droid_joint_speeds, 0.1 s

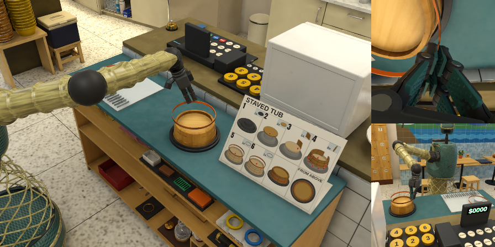R joints 140 60 28 89 95 64 -124, 800 -646 140, 27 -24 -93, 60 80 -3, 2. Torso joints 505. Camera -227 -1496 1052, 59 51 -62, 65 -76 0

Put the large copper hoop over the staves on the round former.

[0.00, 0.01, 0.00, -0.01, 0.00, -0.01, -0.01, 1.00, 0.000]
